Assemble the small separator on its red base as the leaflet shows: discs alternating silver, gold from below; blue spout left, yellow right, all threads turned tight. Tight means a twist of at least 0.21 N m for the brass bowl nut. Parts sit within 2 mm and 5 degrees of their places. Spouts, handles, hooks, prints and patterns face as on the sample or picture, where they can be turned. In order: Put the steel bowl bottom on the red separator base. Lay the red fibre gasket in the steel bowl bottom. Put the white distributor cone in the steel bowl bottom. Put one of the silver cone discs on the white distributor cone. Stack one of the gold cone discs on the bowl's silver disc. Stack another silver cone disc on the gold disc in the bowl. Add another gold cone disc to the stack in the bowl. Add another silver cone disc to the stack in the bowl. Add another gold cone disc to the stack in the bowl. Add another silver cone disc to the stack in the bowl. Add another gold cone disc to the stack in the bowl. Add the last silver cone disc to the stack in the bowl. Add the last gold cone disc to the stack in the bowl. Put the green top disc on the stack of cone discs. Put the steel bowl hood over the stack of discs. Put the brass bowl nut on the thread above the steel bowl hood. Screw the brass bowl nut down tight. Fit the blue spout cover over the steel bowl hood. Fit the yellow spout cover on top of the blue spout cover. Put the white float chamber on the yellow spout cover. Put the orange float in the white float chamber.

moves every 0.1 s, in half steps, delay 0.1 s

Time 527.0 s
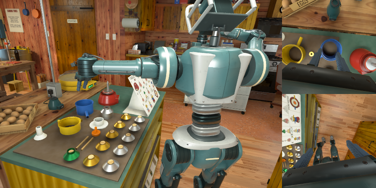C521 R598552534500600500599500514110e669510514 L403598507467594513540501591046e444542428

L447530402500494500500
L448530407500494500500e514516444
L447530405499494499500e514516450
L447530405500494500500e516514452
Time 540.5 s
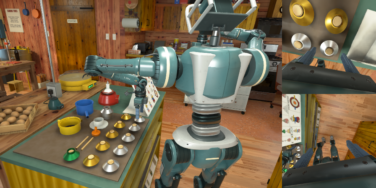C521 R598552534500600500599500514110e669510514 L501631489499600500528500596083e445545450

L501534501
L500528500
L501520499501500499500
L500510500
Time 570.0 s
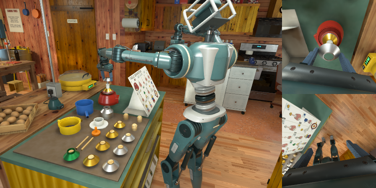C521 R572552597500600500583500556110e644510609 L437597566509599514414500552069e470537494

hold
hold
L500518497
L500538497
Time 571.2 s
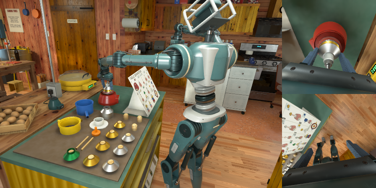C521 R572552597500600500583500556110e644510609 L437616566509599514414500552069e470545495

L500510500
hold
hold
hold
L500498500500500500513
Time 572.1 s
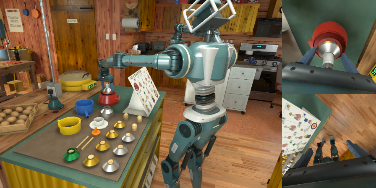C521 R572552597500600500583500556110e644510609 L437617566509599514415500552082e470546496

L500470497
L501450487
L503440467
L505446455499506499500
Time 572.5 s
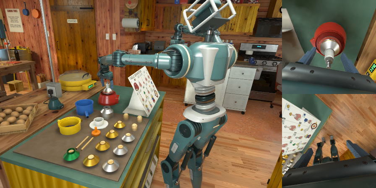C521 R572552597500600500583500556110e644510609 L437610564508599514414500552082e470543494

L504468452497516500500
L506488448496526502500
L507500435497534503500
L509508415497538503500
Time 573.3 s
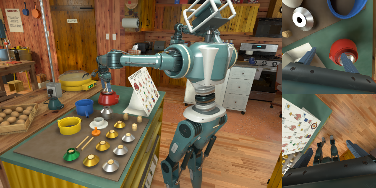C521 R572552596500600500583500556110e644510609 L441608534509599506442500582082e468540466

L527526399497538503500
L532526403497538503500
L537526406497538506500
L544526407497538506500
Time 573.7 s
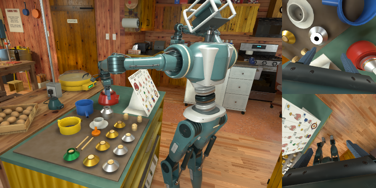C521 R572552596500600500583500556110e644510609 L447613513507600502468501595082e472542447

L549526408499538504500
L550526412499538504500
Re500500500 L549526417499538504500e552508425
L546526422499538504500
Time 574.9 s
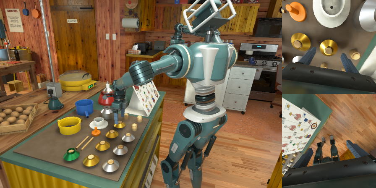C521 R572552596500600500583500556110e644510609 L471630470500600499528501596082e501542410

L500500500500500500500
hold
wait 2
L500512500
L500522500
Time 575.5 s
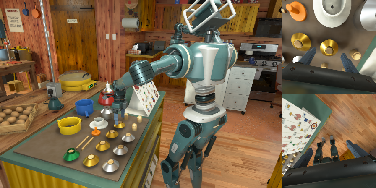C521 R572552597500600500583500556110e644510609 L471630470500600499528501596082e501542410

L500532500
L500534500
L501528501
L500520500
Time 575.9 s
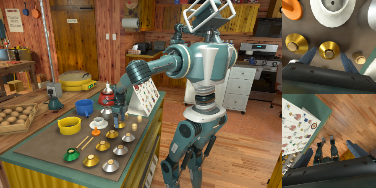C521 R572552597500600500583500556110e644510609 L472637470500600499528501596082e498542412

hold
L500504500
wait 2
L500500500500500500460
L500500500500500500460
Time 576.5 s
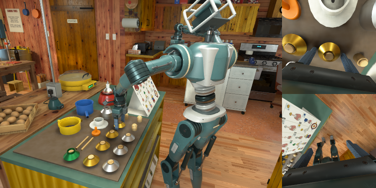C521 R572552597500600500583500556110e644510609 L472639470500600499528501596082e497542413

L500500500500500500460
L500500500500500500460
L500500500500500500490
L500500500500500500490
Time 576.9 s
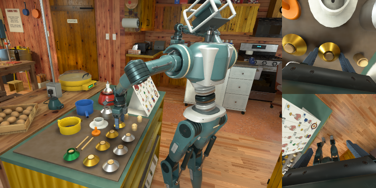C521 R572552597500600500583500556110e644510609 L471639470500600499528501596067e497542413

L500488500500500500490
L500468500e518502487
L495448517e512504490
L486434544e492506506
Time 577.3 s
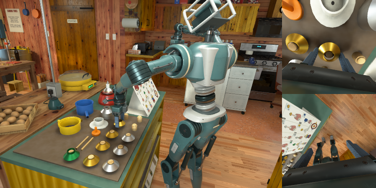C521 R571552597500600500583500556110e644510609 L471635470500600499528501596067e498542412

L476434571e463508531
L468442589
L466452597
L466456600
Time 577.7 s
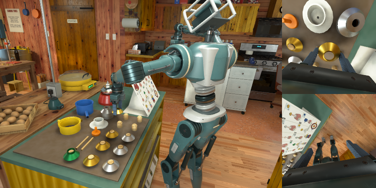C521 R572552597500600500583500556110e644510609 L466622485500600499528501596067e492543417

L466456600
L466456600
L466456600
L466456603
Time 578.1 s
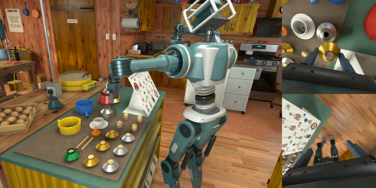C521 R572552597500600500583500556110e644510609 L458613506500600499528501596067e479542433

L464456601
L466456600e470480596
L466456600e476476598
L466458600e481476604
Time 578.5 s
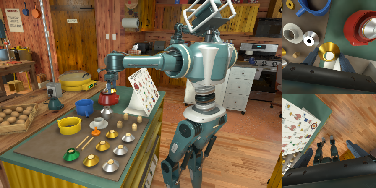C521 R571552596500600500583500556110e644509609 L451603527500600499528501596067e470540452

L464462601
L464466601
L463478603
L463492606
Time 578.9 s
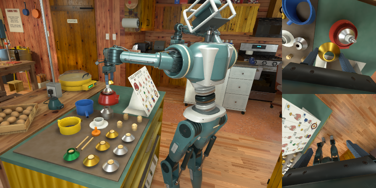C521 R572552596500600500583500556110e644510609 L443596548500600499528501596067e467536474

L468506591
L476516569
L484518537
L492512514
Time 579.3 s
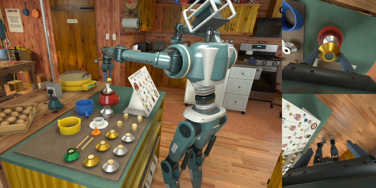C521 R572552597500600500583500556110e644510609 L437597565500600499528501596067e471537497

hold
hold
hold
hold
L500518500
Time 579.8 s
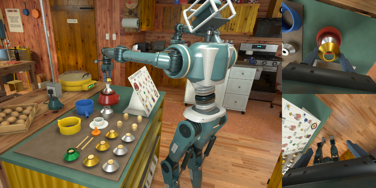C521 R572552597500600500583500556110e644510609 L437598566499600499528501596067e471538499

L501536499
L501554499
L500554500
L500546500
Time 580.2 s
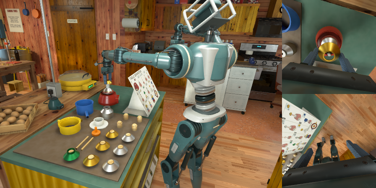C521 R572552597500600500583500556110e644510609 L437604565499600499528501596067e471540500

L500534500
L500530500
L500534500
L500530500
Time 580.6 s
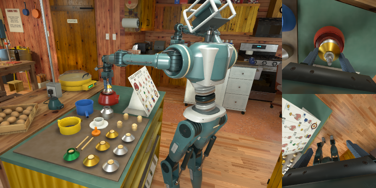C521 R572552597500600500583500556110e644510609 L437613565499600499528501596067e472544500

L500518500
L500508500
hold
hold
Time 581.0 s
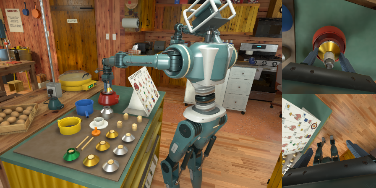C521 R572552597500600500583500556110e644510609 L437617565499600499528501596067e472546501

L500502500500500500514
hold
hold
hold
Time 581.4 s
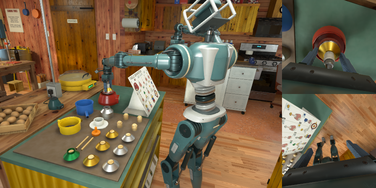C521 R572552597500600500583500556110e644510609 L437617565499600499528501596076e472546501

L500496500
L500480500
L500458500
L501428490
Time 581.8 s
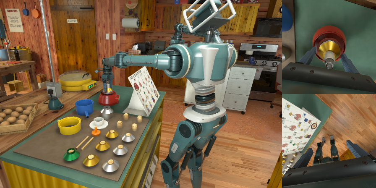C521 R571552597500600500583500556110e644510609 L437616565499600499528501596081e472546501

L505408477
L507408452
L512428429e481462416
L516456408e483474396
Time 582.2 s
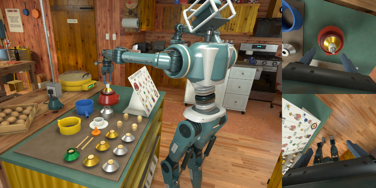C521 R572552597500600500583500556110e644510609 L438599561499600499528501596081e469538493

L520482395e490486386
L521506391e497506384
L520520392e506512387
L521528393e511520395
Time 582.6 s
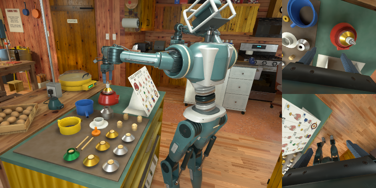C521 R572552597500600500583500556110e644510609 L442594540499600500528501596081e467535469

L524532393e520520398
L526532395
L529532397
L533532399
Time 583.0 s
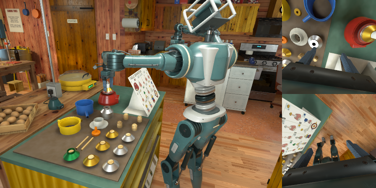C521 R572552596500600500583500556110e644510609 L447600518499600500528501596081e472539447

L536532399
L537532400
L541530401e564518415
L546530403e572518419
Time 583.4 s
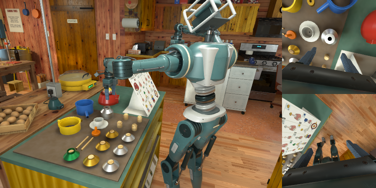C521 R572552597500600500583500556110e644510609 L454606497499600500528501596081e482543428

L547530407e577516424
L551532405
L554532405
L553532407e596498440
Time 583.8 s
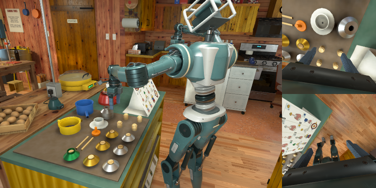C521 R571552596500600500583500556110e644509609 L465613477499600500528501596081e499546412

L551532408e599494448
L553536407e601492458
L551538408e600482465
L549544408e579456478
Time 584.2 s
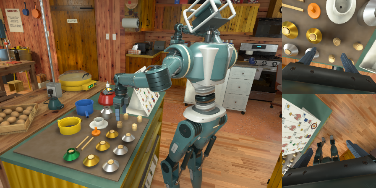C521 R572552597500600500583500556110e644510609 L476620458500600500528501596081e520544401

L543544414e551430490
L531538433e524434498
L520528453e509456503
L509514476e500476503
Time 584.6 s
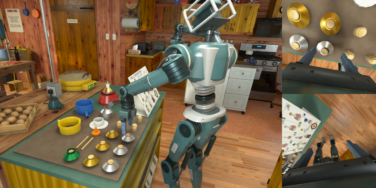C521 R572552596500600500583500556110e644510609 L486628441500600499528501596081e532533398

L504506493
hold
hold
hold
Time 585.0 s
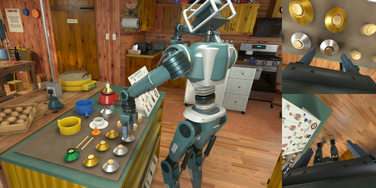C521 R572552597500600500583500556110e644510609 L487630438500600499528501596081e532530398

L500510500
L500522500e475496506
L500532503e459492511
L501534501e458490512
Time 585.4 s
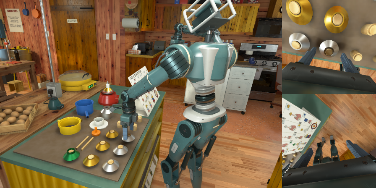C521 R572552596500600500583500556110e644510609 L487633438500600499528501596081e530530399

L501530501e465494511
L501522499e472496509
hold
hold
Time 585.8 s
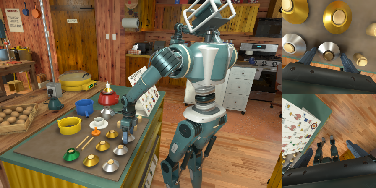C521 R572552597500600500583500556110e644510609 L487639438500600499528501596081e522529401

hold
hold
hold
L500500500500500500460
L500500500500500500460
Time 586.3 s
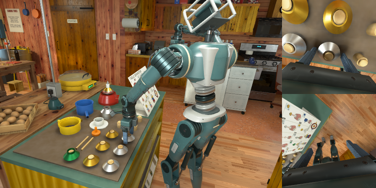C521 R572552597500600500583500556110e644509609 L487639438500600499528501596081e522529401

L500500500500500500460
L500500500500500500460
L500498500500500500490
L500480500500500500490
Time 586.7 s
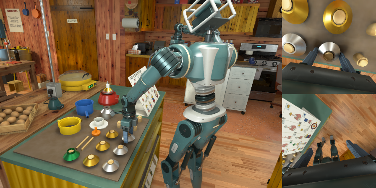C521 R572552597500600500583500556110e644509609 L487639438500600499528501596069e522529401

L497460506500500500490
L485444527
L469438553
L455446573e461510512
